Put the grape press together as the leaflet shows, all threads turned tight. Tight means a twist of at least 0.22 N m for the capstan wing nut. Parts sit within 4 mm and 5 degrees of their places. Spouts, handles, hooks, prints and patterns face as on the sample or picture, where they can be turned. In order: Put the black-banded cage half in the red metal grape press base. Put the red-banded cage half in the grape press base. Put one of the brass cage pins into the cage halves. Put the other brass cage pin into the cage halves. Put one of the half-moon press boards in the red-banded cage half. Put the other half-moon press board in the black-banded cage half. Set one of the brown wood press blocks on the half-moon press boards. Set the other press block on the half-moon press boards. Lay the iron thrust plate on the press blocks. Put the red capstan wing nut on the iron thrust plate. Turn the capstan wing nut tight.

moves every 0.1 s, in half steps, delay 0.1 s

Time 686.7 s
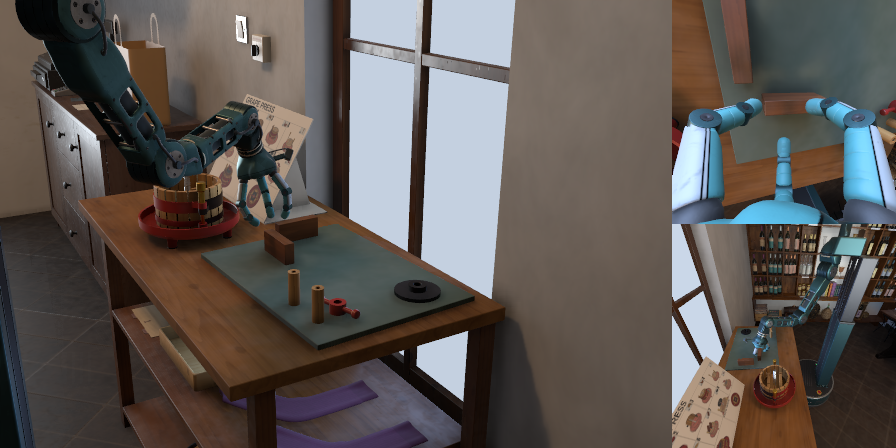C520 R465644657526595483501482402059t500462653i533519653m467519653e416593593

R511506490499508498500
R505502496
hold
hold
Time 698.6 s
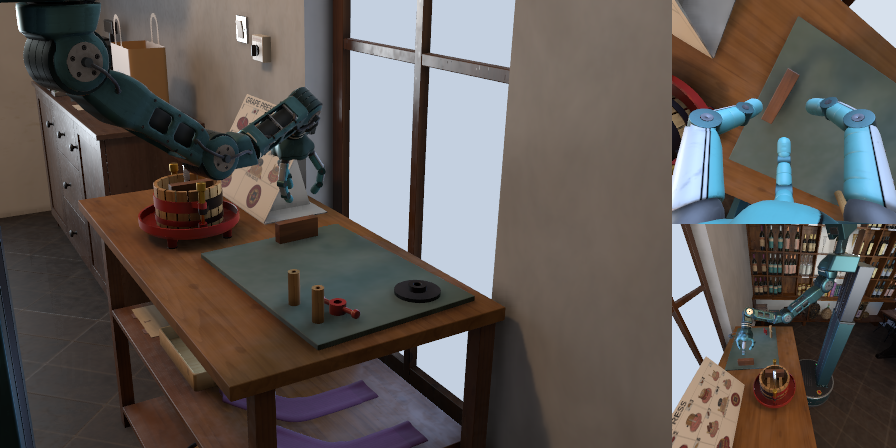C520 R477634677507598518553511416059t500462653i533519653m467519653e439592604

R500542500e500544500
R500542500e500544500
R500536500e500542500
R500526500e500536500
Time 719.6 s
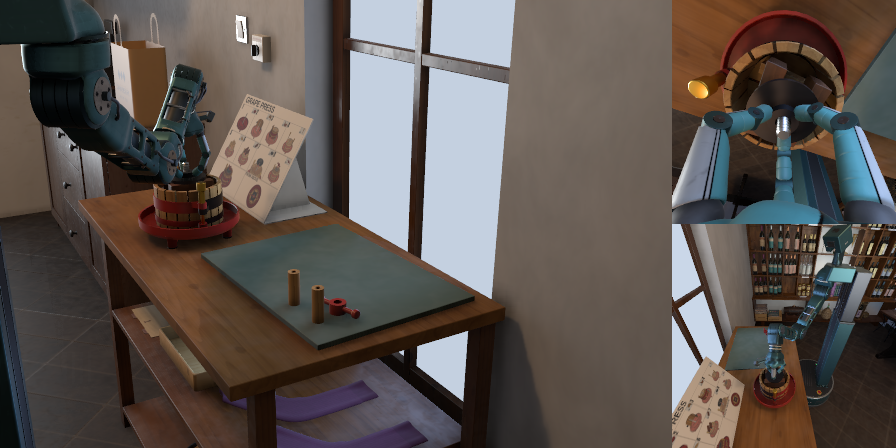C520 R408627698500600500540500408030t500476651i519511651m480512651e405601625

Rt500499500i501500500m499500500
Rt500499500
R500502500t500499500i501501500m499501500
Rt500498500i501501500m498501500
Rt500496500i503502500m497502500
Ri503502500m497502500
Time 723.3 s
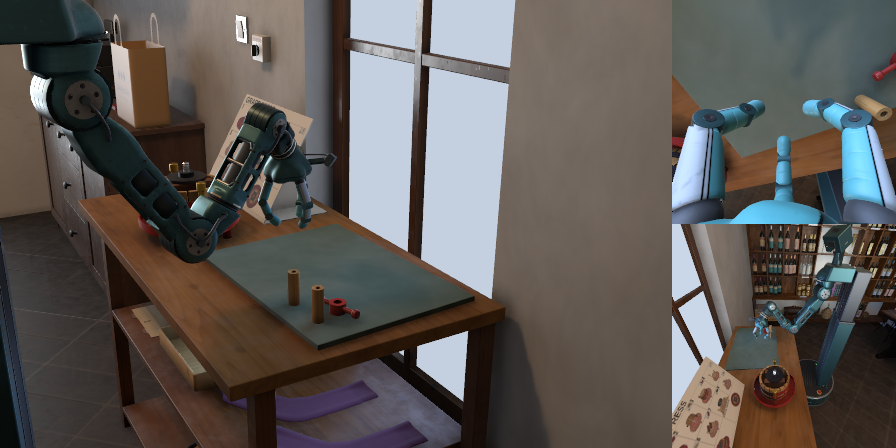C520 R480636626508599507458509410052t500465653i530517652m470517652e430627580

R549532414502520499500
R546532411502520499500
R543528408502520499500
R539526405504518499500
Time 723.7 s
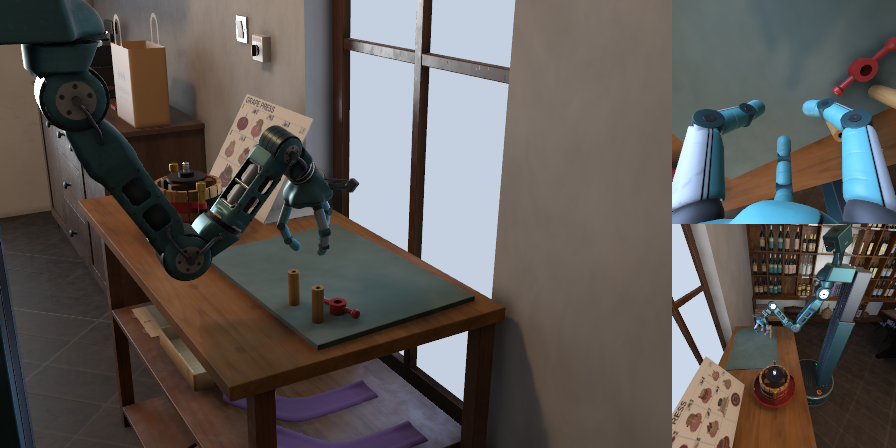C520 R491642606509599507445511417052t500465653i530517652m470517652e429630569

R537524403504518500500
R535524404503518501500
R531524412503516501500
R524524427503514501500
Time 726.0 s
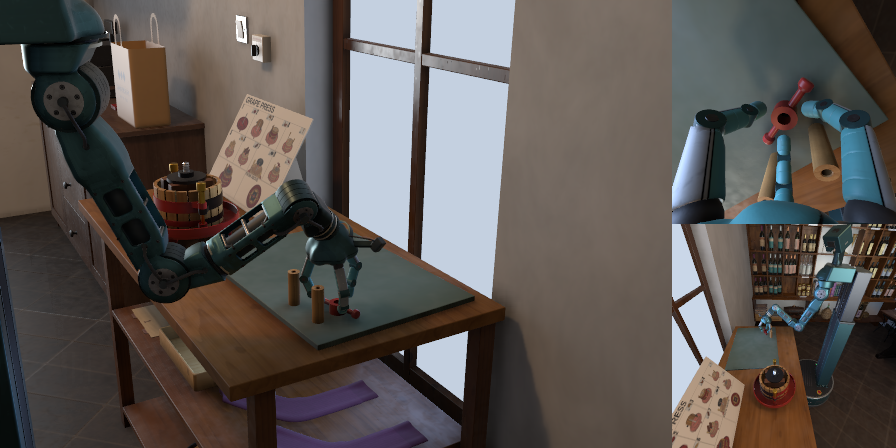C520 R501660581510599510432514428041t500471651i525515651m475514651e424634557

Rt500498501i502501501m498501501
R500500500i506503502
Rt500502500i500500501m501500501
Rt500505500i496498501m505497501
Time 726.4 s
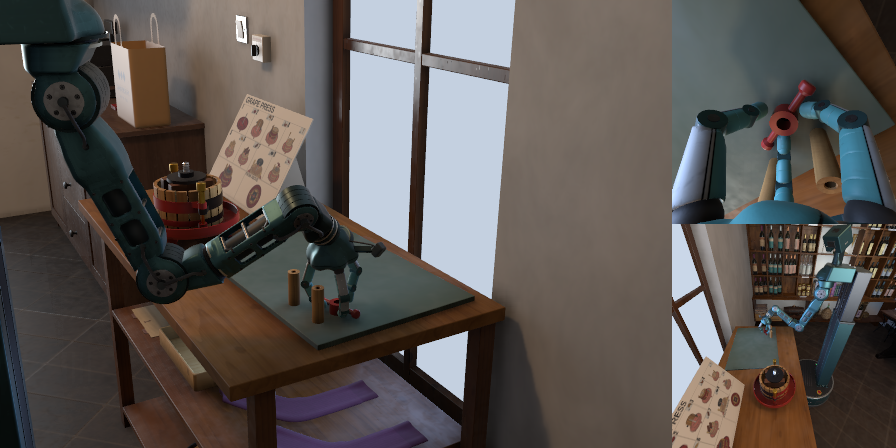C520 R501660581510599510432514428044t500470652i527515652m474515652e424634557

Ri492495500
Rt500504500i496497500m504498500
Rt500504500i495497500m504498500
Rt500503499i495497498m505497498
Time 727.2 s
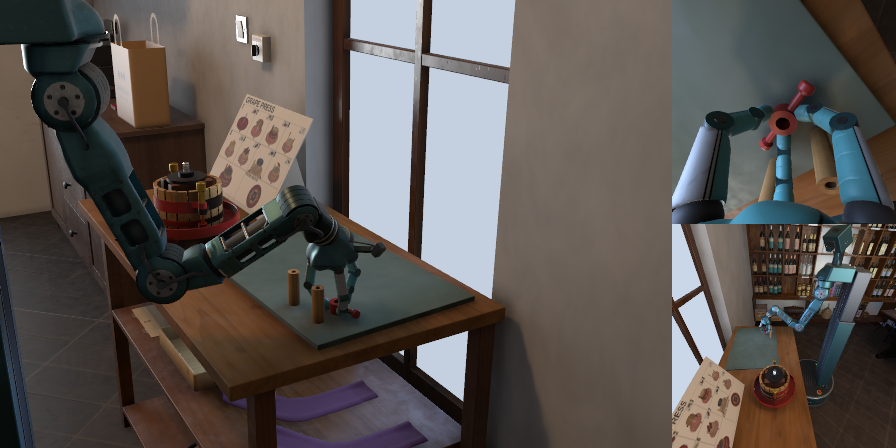C520 R501661581510599510432514428027t500477652i519511652m482510651e424634557

R500450504t500513494i483490491m515491492
R488438526502492499500
R474440550500482500500i483489490m515491492
R462452571501472502500t500516493i480488489m517490491
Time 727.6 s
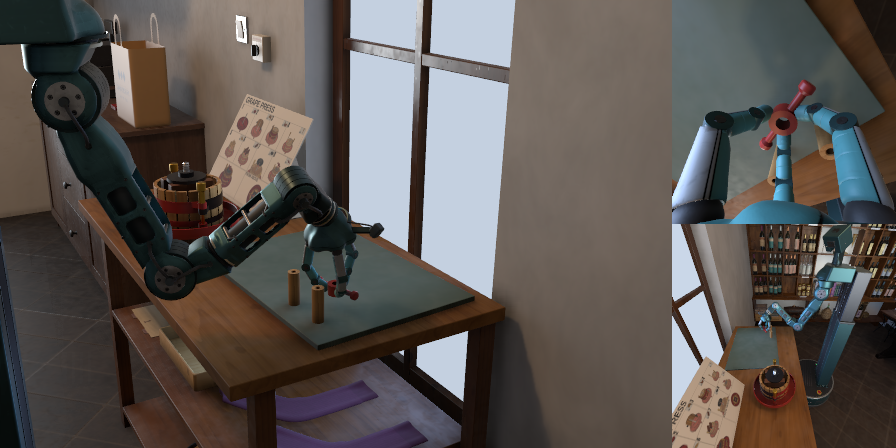C520 R498649587509599511436514424027t500476652i519511652m482510651e428632560

R456466584501468502500t500518492i478486487m520488489
R453470587500466500500t500520490i476485484m522487486
R451472588501464502500i476485484
R449472587501464502500i476485484
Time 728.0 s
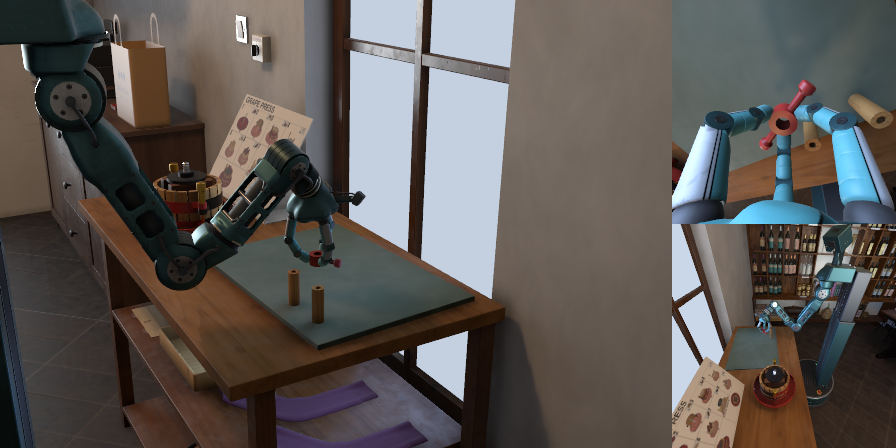C520 R489643603507599512454514412027t500477652i519511652m483510651e429631565

R446470586503464501500i476485485
R446470584503464501500i476484485m521487487
R443470583500464500500i476484485m521487487
R440472582500464500500i476484485m521487487
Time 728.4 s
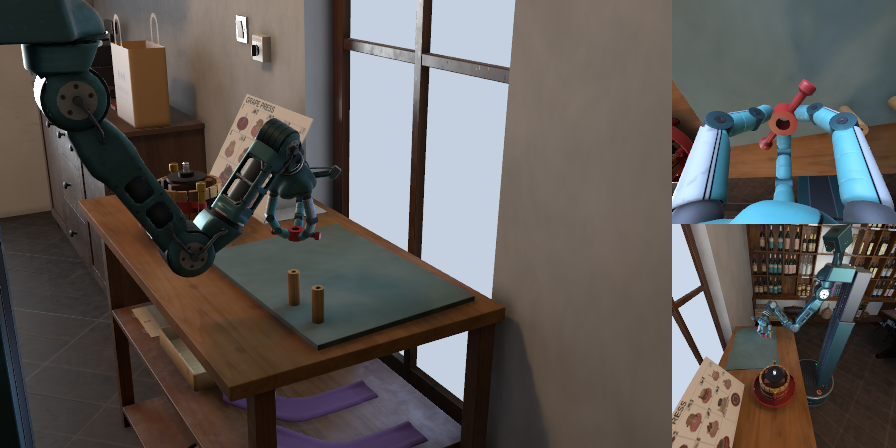C520 R477636622502599514480514403026t500477651i519511652m483510651e431629573

R440470580501464502500i476484485m521487487
R437470577501464502500i476484485m521487487
R434470575503464501500i476484485m521487487
R431470574503464501500i476484485m521487487
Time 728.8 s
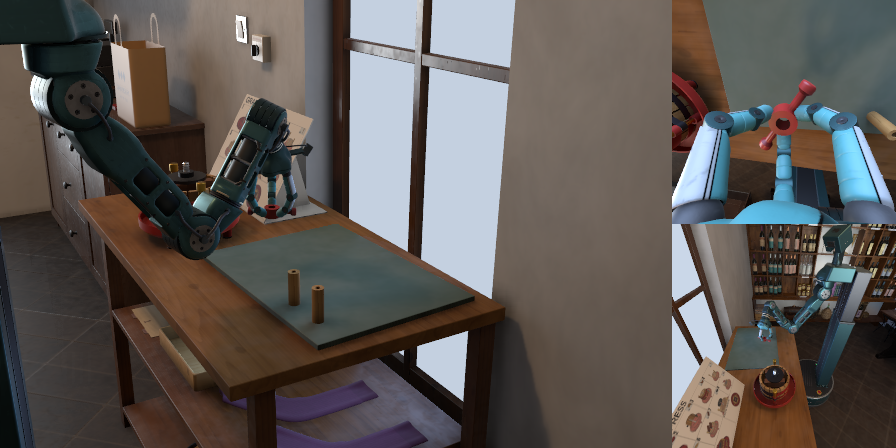C520 R463630639498599513507514401026t500477651i519511652m483510651e431625584

R431470572500464500500i477484485m521487487
R430472570500464500500i477484484m521487487
R431472572503466501500i477483484m521487487
R431472572503464501500i477483484m521487487
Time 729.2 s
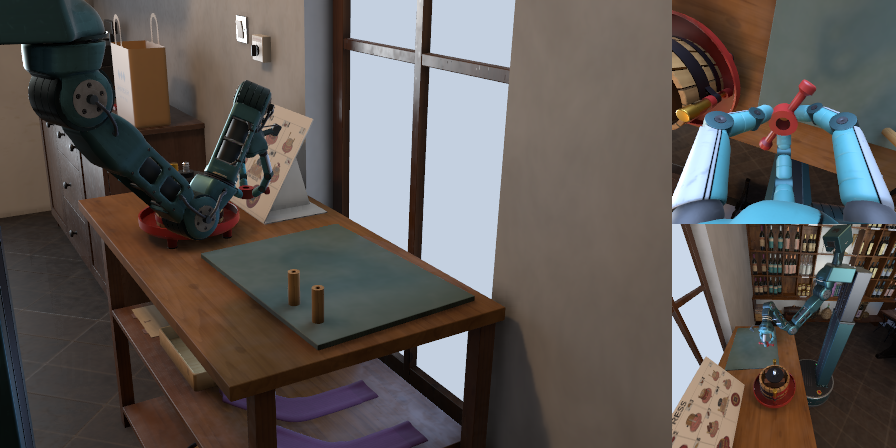C520 R448624655495599513534514407026t500477651i519511652m483510651e429620596

R429472573500464500500i477483484m521486487
R429472573500464500500i477483484m521486487
R431472572502464499500i477483484m521486487
R431474574502464499500i477483484m521486487
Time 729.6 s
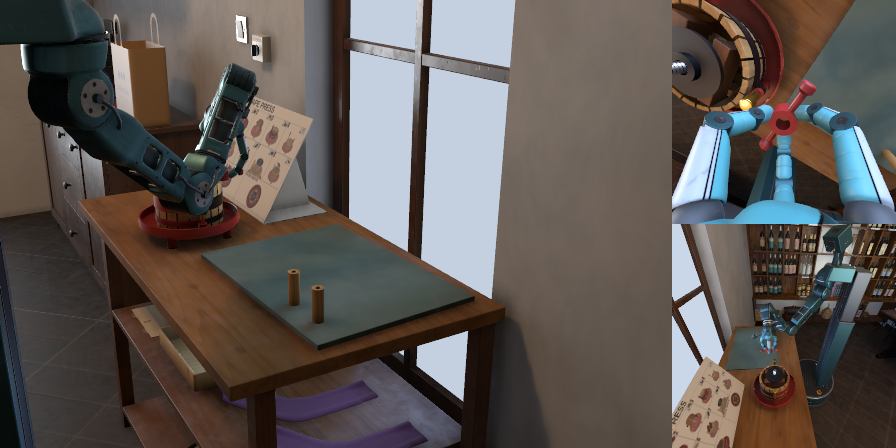C520 R430618673491599510560514421026t500477651i519511652m483510651e424610612

R432476576502464499500i477483484m521486487
R433476578503464501500i477483484m521486487
R434476575503466501500i477483484m521486487
R440480569502468499500i477482484m521486487
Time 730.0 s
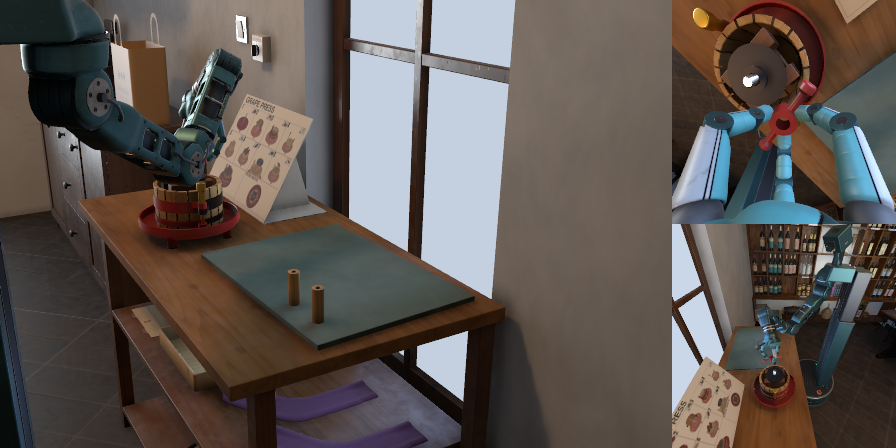C520 R417614688489599508577514438026t500477651i519511652m483510651e419601621

R451486558502472499500i477482484m521486487
R471502536500484500500i477482484m520486487
R488514515502494499500i477482484m520486487
R499512503503498501500i477482484m520486487
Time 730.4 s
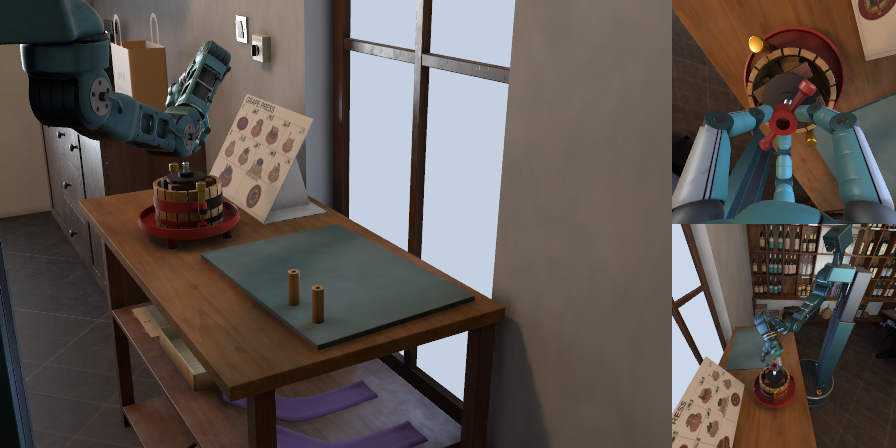C520 R408613698488599506587513452026t500477651i519511652m483510651e414589630

Ri478482484m520486487
R502498499i478482484m520486487
Ri478482484m520486487
Ri478482484m520486487
Ri478482484m520486487
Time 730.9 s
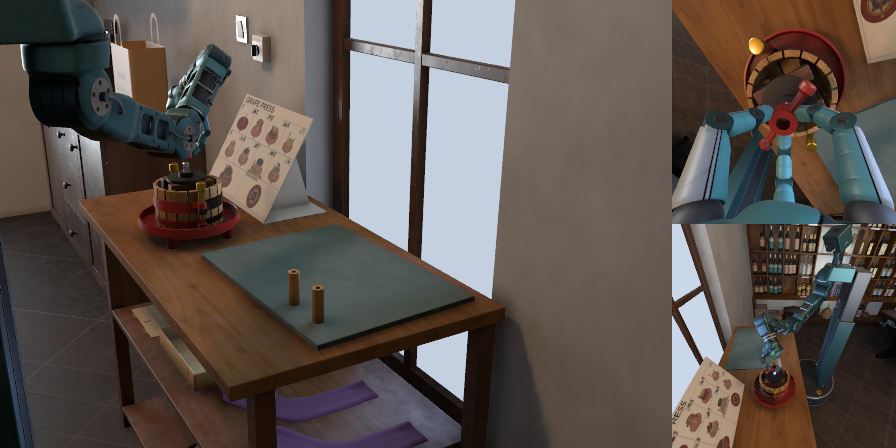C520 R408614699487599507587514452026t500477651i519511652m483510651e414589630

Ri478482484m520486487
Ri478481485m520486488
Ri478481485m520486488
Rt500520490i478481484m520486488
Ri478481484m520486488
Ri478481484m520486488
Ri478481484m520486488
Ri478481484m520486488
R501504497499498498500i478481484m520486488
R502514493499494498500i478481484m519486488
R502520493497494499500i478481484m519486488
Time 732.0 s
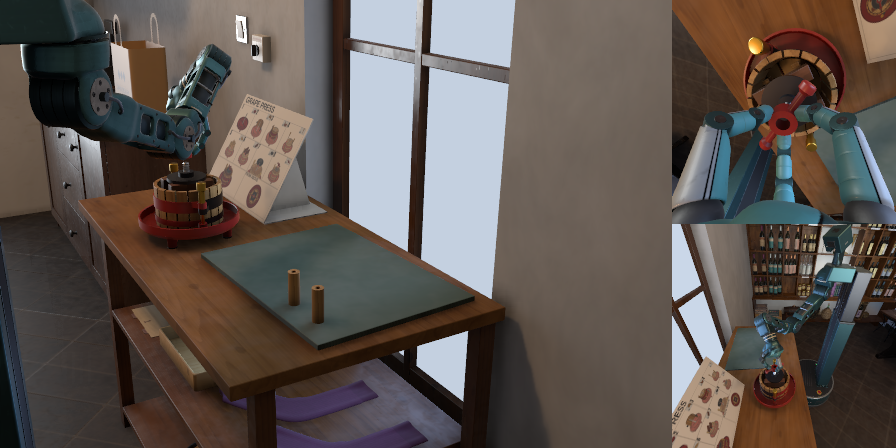C520 R408614698488599507587514453026t500477651i519511652m482510651e414590630

R501522497t500521490i478481484m519486488
R500516500500504500500i478481484m519486488
R499506498500512500500i478481484m519486488
R499502498500526500500i478481485m519486489
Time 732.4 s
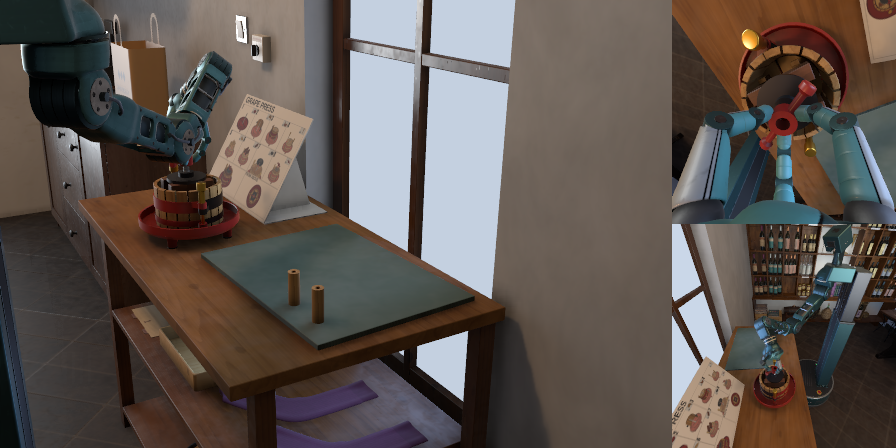C520 R408618698488599506587513453026t500477651i519511651m482510651e414592628

R499502498500542500500i478481484m519486488
R499502498500556500500i478481484m519486488
R499502498500564500500i478481485m519486489
R499502496500562500500i478481485m519486489
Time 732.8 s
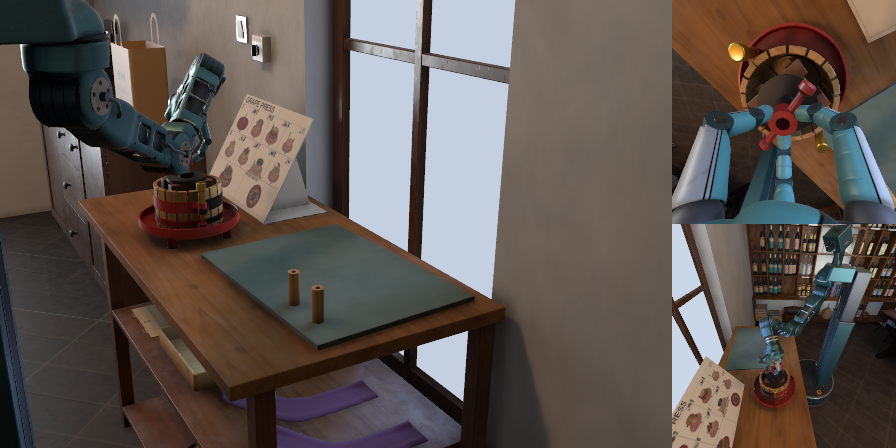C520 R408618698491599509571513431026t500477651i519511651m482510651e412598626

R499502498500552500500i478481485m519486489
R499502498500534500500t501520490i479481485m518486489
R499502498500516500500i479481485m518486489
Rt501521490i479480485m518486489
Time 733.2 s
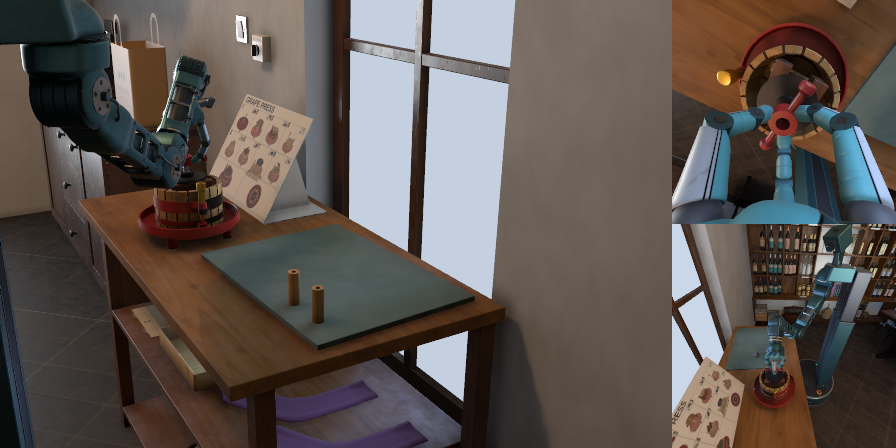C520 R408619697495599512541513410026t500477651i519511651m483510651e407603623

Ri479480485m518486489
Ri479480485m518486489
R500498500i479480485m518486489
Ri479480485m518486489
Rt501521489i479480484m518486489
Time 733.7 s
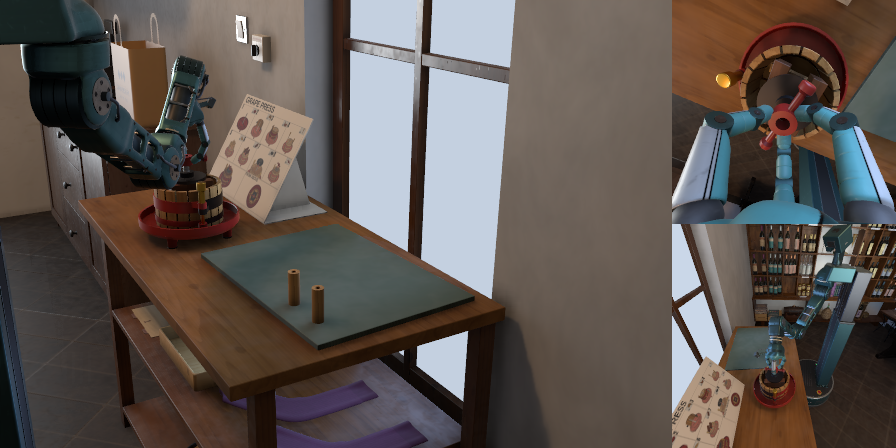C520 R408618698495599512539513409027t500476651i519511652m482510651e407603623

Ri479480484m518486489
R500500500t500513494i486488492m511491494
Rt500502499i497498499m502498499
Rt500499500i501500500m499500500
Rt500499500m499501500
Rt500499500i501501500m499501500
Rt500498500i502501500m498501500
Rt500492500i508504500m491505500
Rt500486500i515508500m486508500
Rt500489500i512507500
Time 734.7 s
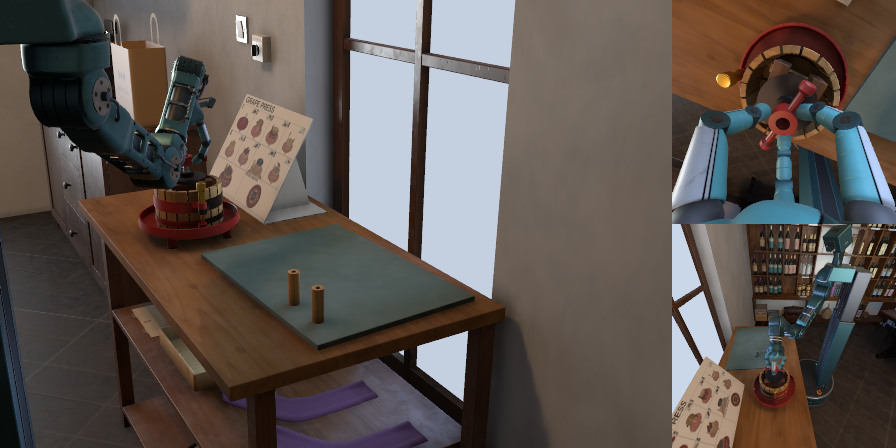C520 R408619698495599512539513409041t500469652i525514652m476514652e407603623

Ri507504500
hold
Rm499501501
R499496498503500497500t500495501i504503501m495503501
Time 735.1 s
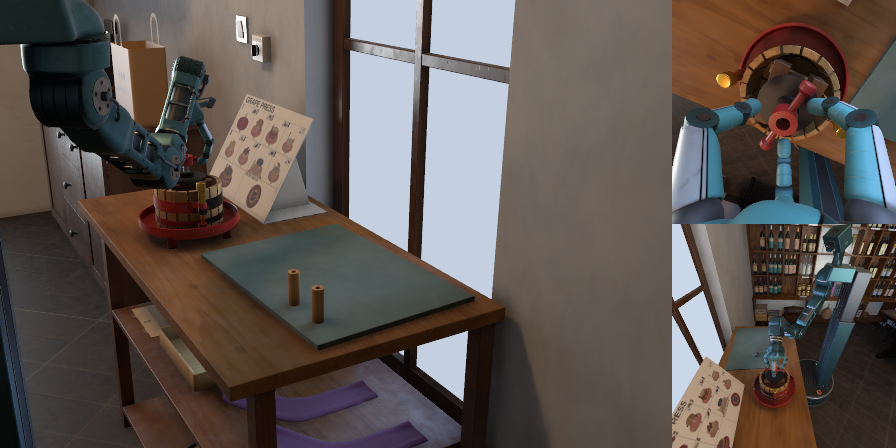C520 R408619698495599512539513409061t500461652i534520652m466519652e407603623

R499486498509500490500t500489501i509505501m490506501
R498480501516498486500t500485500i513508500m487508500
R496480508519494482500t500483500i515509500m485509500
R497484514517490481500t500486500i513508500m487507500
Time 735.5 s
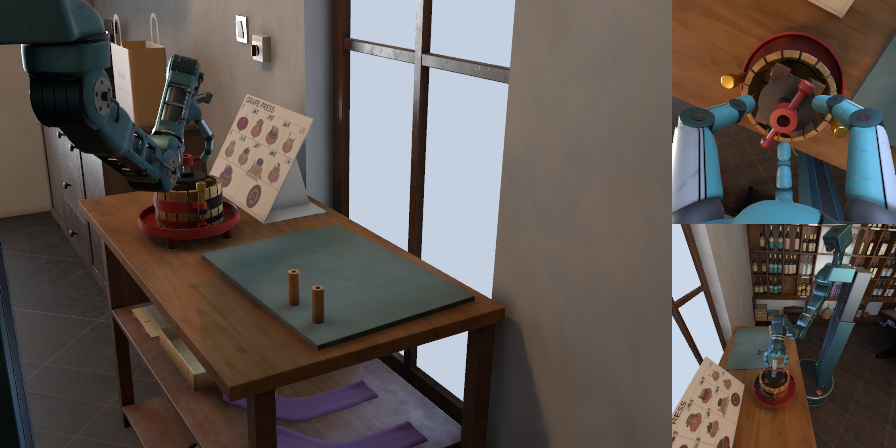C520 R408616698501598518540517410081t500450653i542524653m458524653e405605622

R499492520511488483500
R495498527507490489500
R487502535504494494500
R484502544
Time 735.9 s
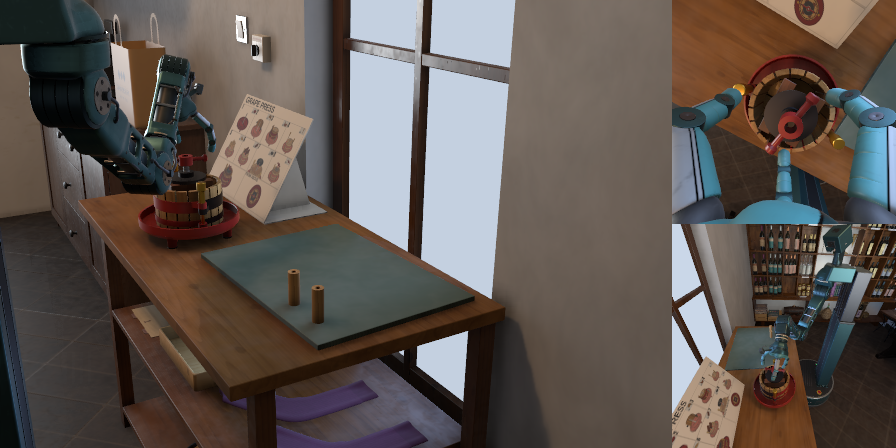C520 R407614702510595528549520415109t500437653i554531653m446531653e403606622

R490502561
R509502571
R545502569m501499499
R576500549
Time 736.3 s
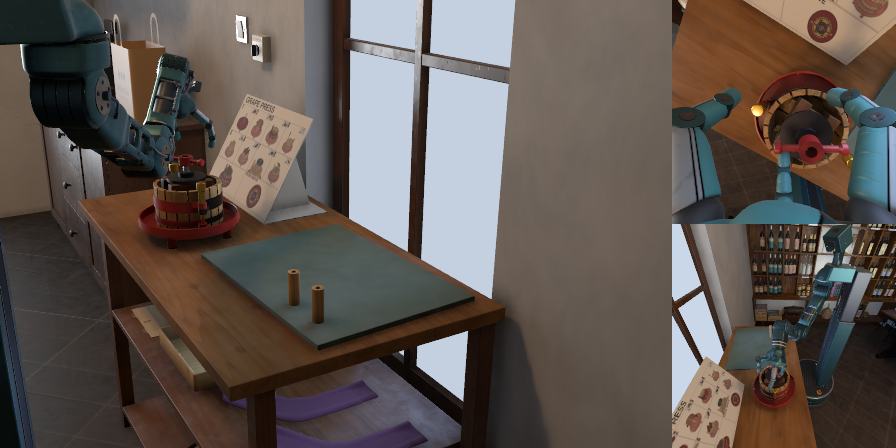C520 R407615717511595528550519416111t500437653i555532653m444533653e404594630

R591500505
R585500460m503498500
R555502422
R510502407
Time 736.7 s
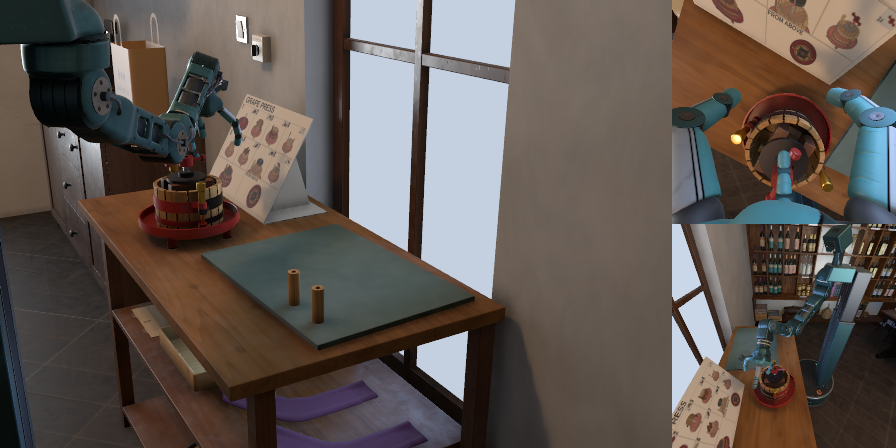C520 R423615717511595529550520416110t500437653i555532653m445532652e412593628

R462504414
R427506441m499500501
R406506488
R410504533m497502501
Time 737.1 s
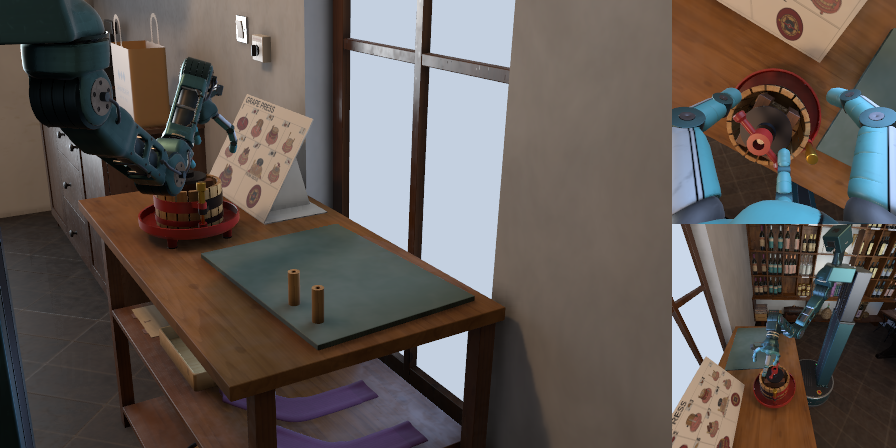C520 R418615700511595530550521416108t500437653i555532653m448530652e409607620

R440502573m496502500
R483502592
R532502586m498501499
R571500561
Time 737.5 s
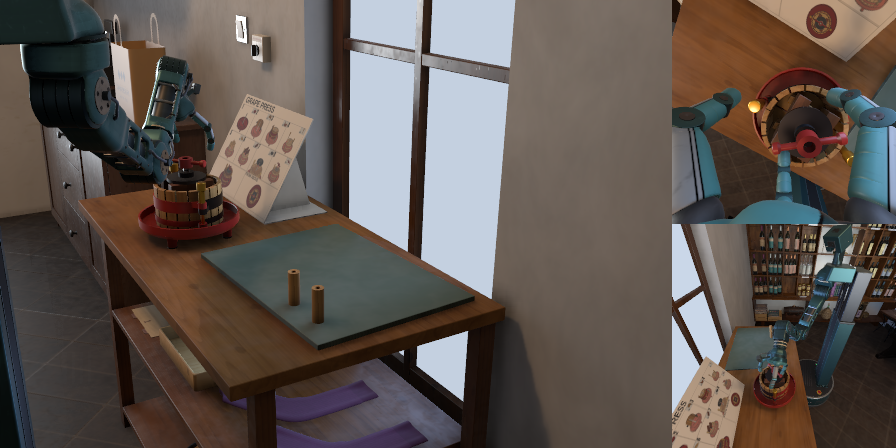C520 R405616713511595528550519416110t500436653i555532653m445532653e402600627

R595498516
R591500471m503498500
R564500430
R522502409m502499501
